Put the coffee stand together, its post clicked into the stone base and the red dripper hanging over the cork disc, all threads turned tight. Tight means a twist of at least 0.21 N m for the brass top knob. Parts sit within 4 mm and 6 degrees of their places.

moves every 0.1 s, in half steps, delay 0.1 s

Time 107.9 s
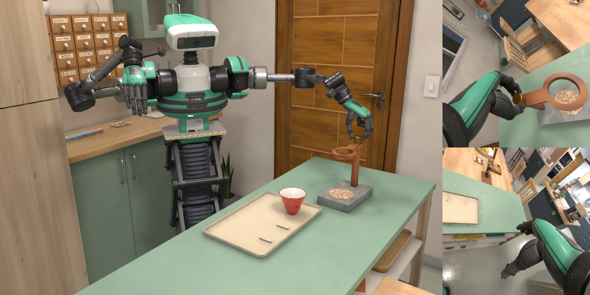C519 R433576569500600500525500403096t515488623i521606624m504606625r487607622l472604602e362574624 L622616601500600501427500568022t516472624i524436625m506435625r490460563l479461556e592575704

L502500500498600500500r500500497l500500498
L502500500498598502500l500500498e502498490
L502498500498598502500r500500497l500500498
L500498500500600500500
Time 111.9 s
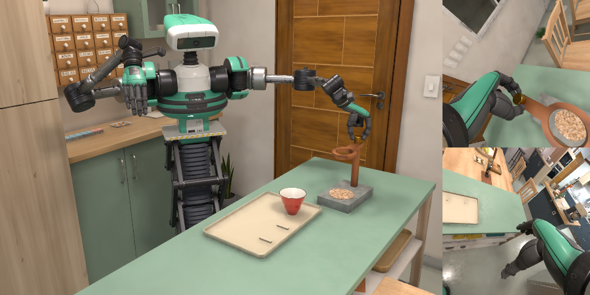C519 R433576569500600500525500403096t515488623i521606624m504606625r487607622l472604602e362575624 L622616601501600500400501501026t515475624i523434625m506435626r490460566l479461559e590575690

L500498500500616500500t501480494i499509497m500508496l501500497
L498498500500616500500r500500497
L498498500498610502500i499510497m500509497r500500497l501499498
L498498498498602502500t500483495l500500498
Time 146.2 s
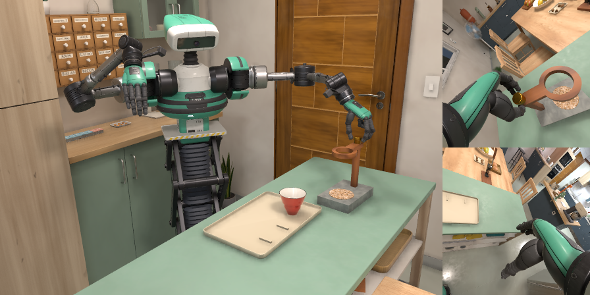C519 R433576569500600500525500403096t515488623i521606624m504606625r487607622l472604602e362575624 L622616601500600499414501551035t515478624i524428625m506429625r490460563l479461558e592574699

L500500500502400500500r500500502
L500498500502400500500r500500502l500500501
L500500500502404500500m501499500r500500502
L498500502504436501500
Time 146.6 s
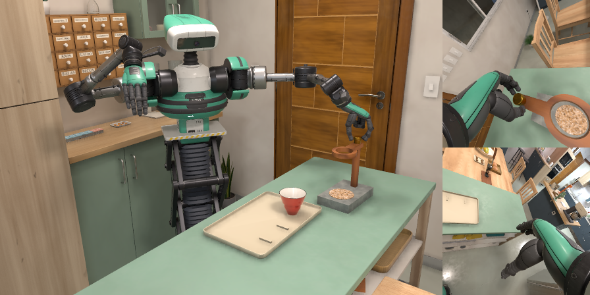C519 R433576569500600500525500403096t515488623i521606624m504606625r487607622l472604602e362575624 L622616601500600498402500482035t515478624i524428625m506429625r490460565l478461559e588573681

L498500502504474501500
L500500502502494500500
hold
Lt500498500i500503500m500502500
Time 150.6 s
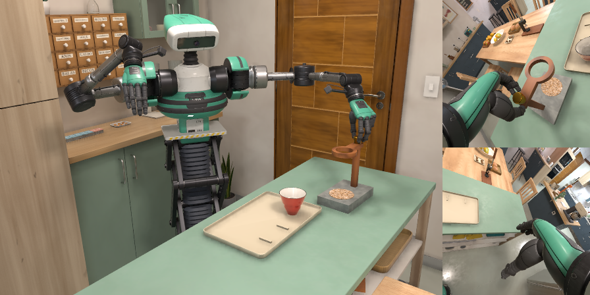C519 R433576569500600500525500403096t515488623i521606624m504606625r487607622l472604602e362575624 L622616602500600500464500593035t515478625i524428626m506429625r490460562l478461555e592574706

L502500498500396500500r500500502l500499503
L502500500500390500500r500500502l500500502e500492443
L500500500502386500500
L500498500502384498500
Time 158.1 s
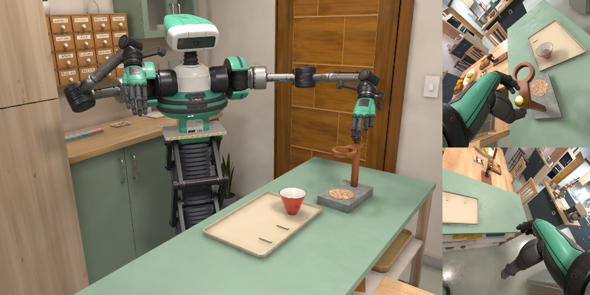C519 R433576569500600500525500403096t515488623i521606624m504606625r487607622l472604602e362575624 L620612600501600499543501590053t516488624i523419625m506420625r490460561l478460555e591573692

L431470462500474500500t499517500i500484500m500482500l501501504
L416484455500468500500t500514500i500483499m500482500r500500504
L413496453500464500500t500512499i500490500l500500502
L411508450500464500500
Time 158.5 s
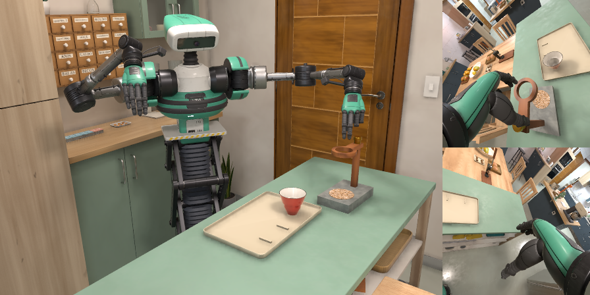C519 R433576569500600500525500403096t515488623i521606624m504606625r487607622l472604602e362575624 L604609591501600499522500598094t515507624i524398625m506398625r490460565l479461559e591572695

L413516451500464502500i500498500
L415524453500464502500e496496475
L415530453500464500500e493496468
L417532453498464500500e491496458
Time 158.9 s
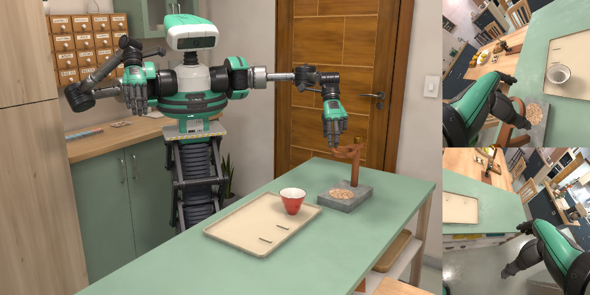C519 R433576569500600500525500403096t515488623i521606624m504606625r487607622l472604602e362575624 L586613581501600500496500600096t515510623i524397625m506396625r490460566l479461560e590572690

L419540454500464500500
L422546456500462500500
L424550459500462500500
L429560462498464502500
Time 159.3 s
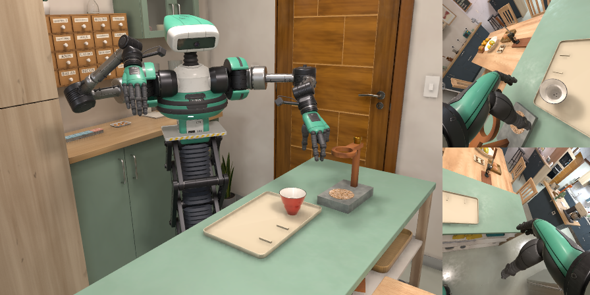C519 R433576569500600500525500403096t515488623i521606624m504606625r487607622l472604602e362575624 L569623572501600500469500595096t515510623i524397625m506396625r490460566l479461560e586573677

L435566465498464502500
L448574471500464500500
L461574477500468500500
L476562486500478500500e474518463
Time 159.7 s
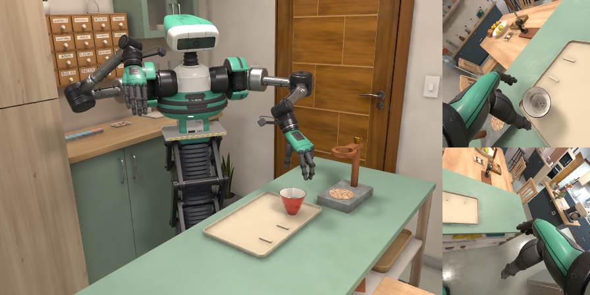C519 R433576569500600500525500403096t515488623i521606624m504606625r487607622l472604602e362575624 L558638565500600500447500584096t515510623i524397625m506396625r490460566l479461560e579578664

L489546494500488500500
L498524500
L500510502
hold
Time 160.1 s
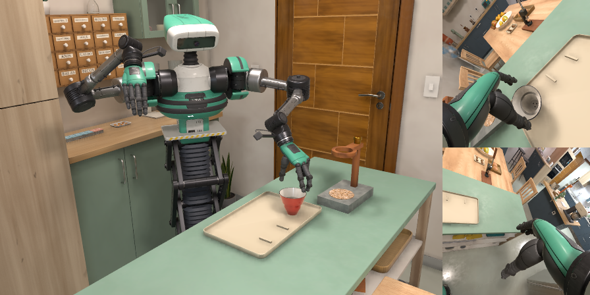C519 R433576569500600500525500403096t515488623i521606624m504606625r487607622l472604602e362575624 L556644564500600500442500581096t515510623i524397625m506396625r490460566l479461560e577580662

L500500500
hold
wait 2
L500512500500498498500t500501500i500498499m500499500
L500526500t500502500i500497499m500498500
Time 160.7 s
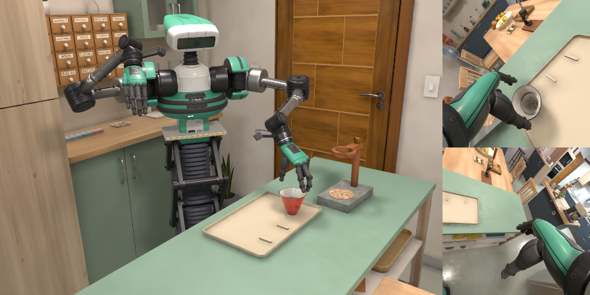C519 R433576569500600500525500403096t515488623i521606624m504606625r487607622l472604602e362575624 L556645564501600500442501581096t515511623i523398625m506396625r490460566l479461560e577580661

L498532500500498498500m500498500
L500530500
L500524500
L500518500
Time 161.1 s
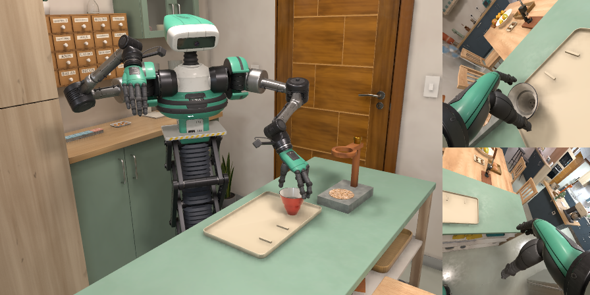C519 R433576569500600500525500403096t515488623i521606624m504606625r487607622l472604602e362575624 L556652564502600500441501581096t515512623i524395625m506394625r490460566l479461560e576583660

L500510500
hold
hold
hold
Lt500491501i500505501m500505500
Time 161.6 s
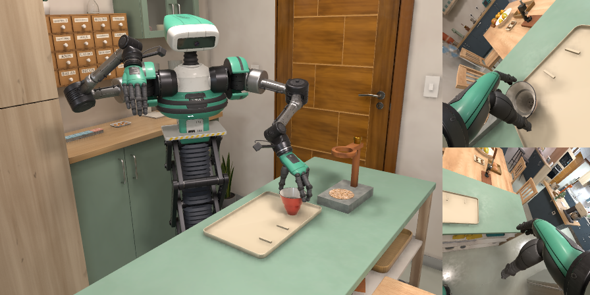C519 R433576569500600500525500403096t515488623i521606624m504606625r487607622l472604602e362575624 L556653564502600500441501581096t515512623i524395624m506394625r490460566l479461560e576584660

Li500505501
Lt500492501i500505500m500505500
Lt500499501i500496499m500505500
Lm500505500
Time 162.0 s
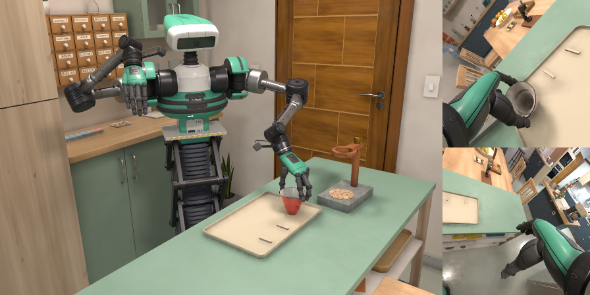C519 R433576569500600500525500403096t515488623i521606624m504606625r487607622l472604602e362575624 L556653564502600500441501581092t515507624i523400626m506400625r490460566l479461560e576584660

Lm500505500
Lt500499500m500501500
Lt500493501i500503501m500503500
Lt500485502i500506502m500506500r500500497l501500497
Lt500481502i500509502m500509500
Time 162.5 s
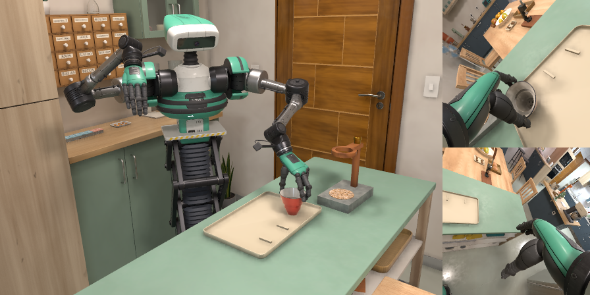C519 R433576569500600500525500403096t515488623i521606624m504606625r487607622l472604602e362575624 L556653564502600500441501581090t515505625i523398625m506402625r490460566l479461559e576584660

Lm500510500
Lt500483502m500511500r500500497l501500497
hold
Lr500500497
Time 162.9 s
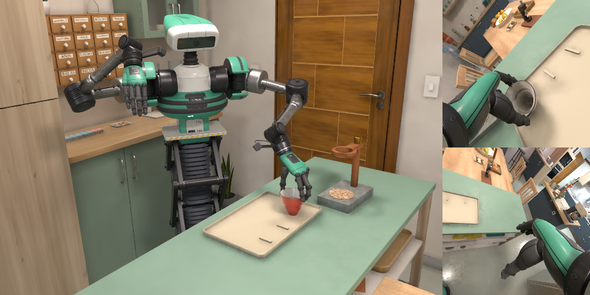C519 R433576569500600500525500403096t515488623i521606624m504606625r487607622l472604602e362575624 L556653564502600500441501581087t515503625i524400626m506403625r491460562l479461556e576584660

Lr500500497l500500498
L500484500498502500500
L504460503498504500500
L511432506500514500500r499499498l500499499e519468519
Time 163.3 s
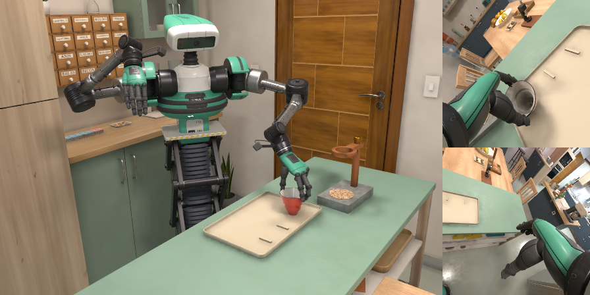C519 R433576569500600500525500403096t515488623i521606624m504606625r487607622l472604602e362575624 L556651564502600499442501581087t515503625i524400626m506403625r491460559l479461553e577583661

L521410510502526500500e528458535
L532400514500534500500e533460546
L541398519500538500500r500499499l500499499e532466552
L547400520502540502500e529470556
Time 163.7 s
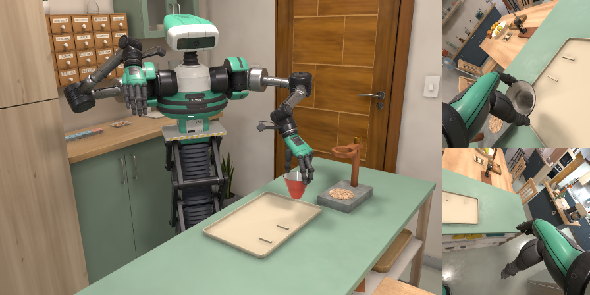C519 R433576569500600500525500403096t515488623i521606624m504606625r487607622l472604602e362575624 L561633566502600499459502591087t515503625i524400626m506403625r490459557l479460552e583575670

L553404523502540502500e524476551
L559408524500538500500r500499499l500499499e519480544
L563408525500538500500e514480537
L566416528502538500500e509486528
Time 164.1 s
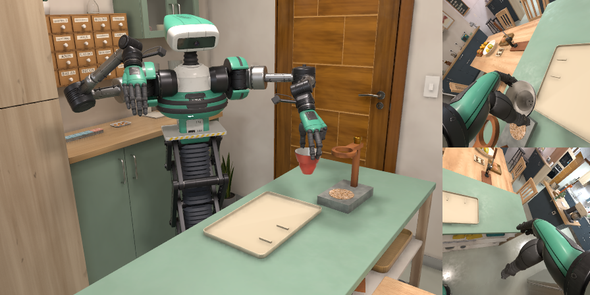C519 R433576569500600500525500403096t515488623i521606624m504606625r487607622l472604602e362575624 L573613571502600499486501599087t515503625i524400626m506403625r490458556l478458551e587570680

L570420530502538500500e506486521
L576426531500540500500
L582432532500540500500
L583458535500538500500
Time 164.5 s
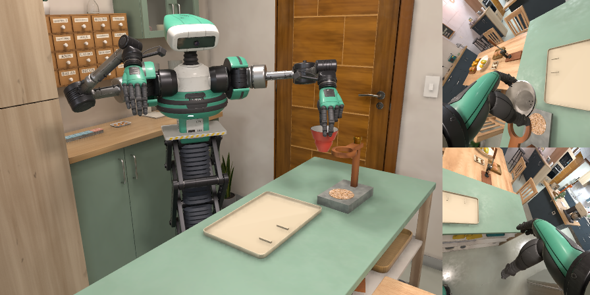C519 R433576569500600500525500403096t515488623i521606624m504606625r487607622l472604602e362575624 L588596578501600499515500599087t515503625i524400626m506403625r490458556l478458551e588567683

L581492534500538500500
L565522525500530498500
L534538512500520498500
L511534504500510498500
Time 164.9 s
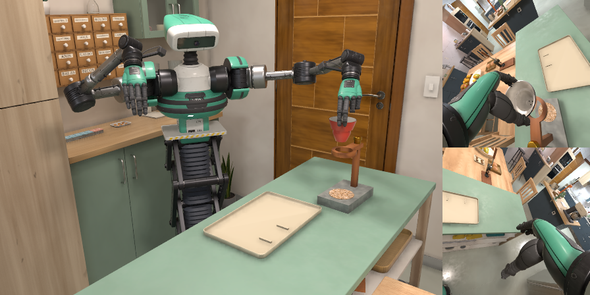C519 R433576569500600500525500403096t515488623i521606624m504606625r487607622l472604602e362575624 L604597584501600499539500592087t515503625i524400626m506403625r490458556l478458551e588569681

L502518502502504500500
L500504502
hold
hold
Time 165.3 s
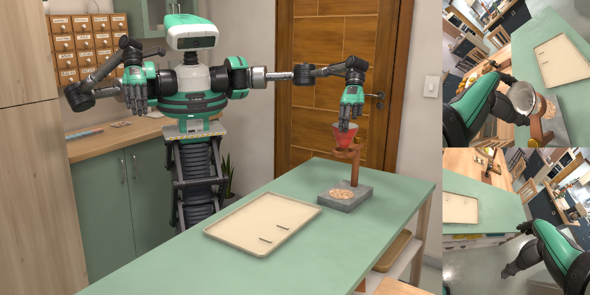C519 R433576569500600500525500403096t515488623i521606624m504606625r487607622l472604602e362575624 L604600584501600500541500591087t515503625i524400626m506403625r490458556l478458551e588570681

hold
L504512499
L507526497
L504532499
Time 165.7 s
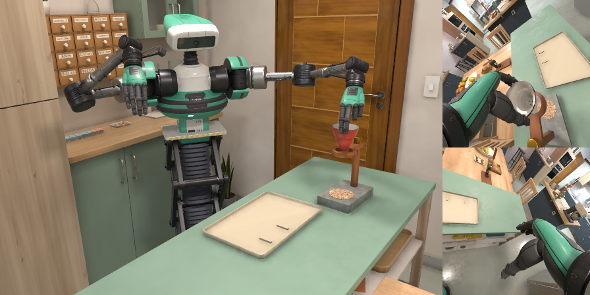C519 R433576569500600500525500403096t515488623i521606624m504606625r487607622l472604602e362575624 L605602583501600500541500591087t515503625i524400626m506403625r490458556l478458551e587571681

L502530500
L500528500
L500524502
L500520502
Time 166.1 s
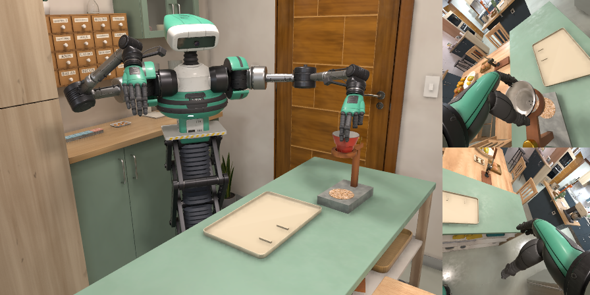C519 R433576569500600500525500403096t515488623i521606624m504606625r487607622l472604602e362575624 L605609583501600500541500591087t515503625i524400626m506403625r490458556l478458551e588573681

L500518500e502498502
L498516500
L500512500
L500510498
